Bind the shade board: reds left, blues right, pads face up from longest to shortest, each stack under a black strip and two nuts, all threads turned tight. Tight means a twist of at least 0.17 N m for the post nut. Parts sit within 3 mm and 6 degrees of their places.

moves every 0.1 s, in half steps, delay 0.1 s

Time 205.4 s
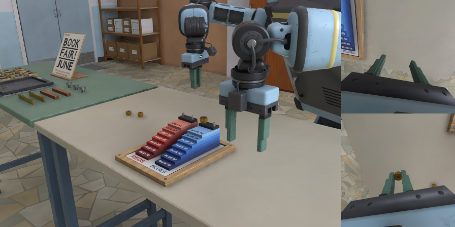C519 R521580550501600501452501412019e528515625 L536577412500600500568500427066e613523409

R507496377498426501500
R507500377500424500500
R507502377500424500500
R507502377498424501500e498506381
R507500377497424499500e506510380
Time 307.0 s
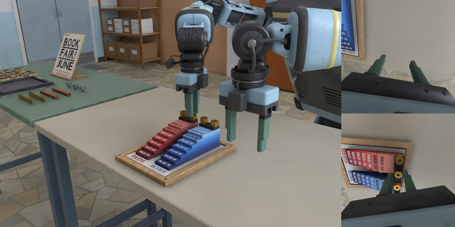C519 R512580489499600500550500587028e532512562 L536577412500600500568500427066e613522409

R464448551
R452466566
R448482573
R446492574
R450496572502500499500e488494551
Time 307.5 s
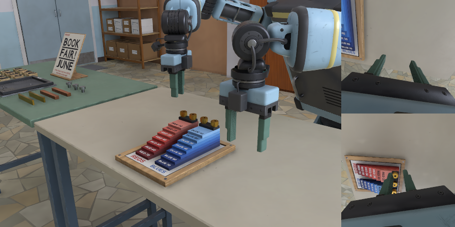C519 R498571508500600500550500587028e527507578 L536577412500600500568500427066e613522409

R453498567502500499533
R466500549
R478502532
R490500514
R497500502
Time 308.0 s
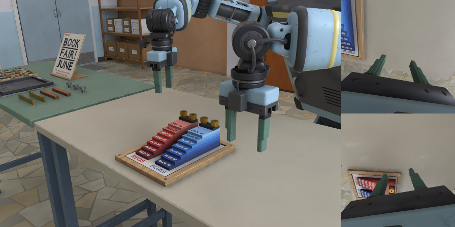C519 R491571518500600500549500587061e526507586 L536577412500600500568500427066e613522409

hold
hold
hold
hold
hold
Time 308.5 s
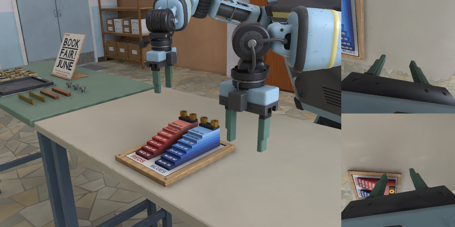C519 R491571518500600500549500587061e526507586 L536577412500600500568500427066e613522409

hold
hold
hold
hold
hold
